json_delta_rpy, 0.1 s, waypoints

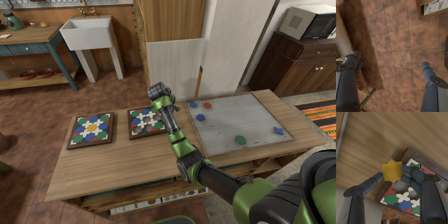R 648 -131 868, -2 0 -100, -60 80 1, 37, tips 0 -27 145, 12 28 147, -12 26 146. L 166 492 650, 13 42 -90, -27 -85 -44, 126, tips 0 75 145, 12 -74 147, -12 -74 146. Base. Head -12 47. Camera 111 -16 1499, 66 -14 -73, -21 -98 0

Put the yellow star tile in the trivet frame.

{"right": {"position": {"x": 32.7, "y": 76.2, "z": 0.3}, "rotation": {"roll": 0.4, "pitch": -0.3, "yaw": 6.2}, "grip": 0.18, "thumb": {"thumb_x": 0.0, "thumb_y": 7.9, "thumb_z": -2.0}, "index": {"index_x": 0.0, "index_y": -5.6, "index_z": -1.7}, "middle": {"middle_x": 0.0, "middle_y": -5.8, "middle_z": -1.0}}, "left": {"position": {"x": -0.1, "y": -0.7, "z": 0.6}, "rotation": {"roll": 0.5, "pitch": -0.5, "yaw": 0.0}, "grip": 0.99, "thumb": {"thumb_x": 0.0, "thumb_y": 0.2, "thumb_z": -0.1}, "index": {"index_x": 0.0, "index_y": 0.2, "index_z": -0.7}, "middle": {"middle_x": 0.0, "middle_y": -0.1, "middle_z": -0.3}}, "base": {"forward": 0.1, "left": 0.0, "turn_left": 0.0}, "head": {"pan": 0.3, "tilt": 0.0}}
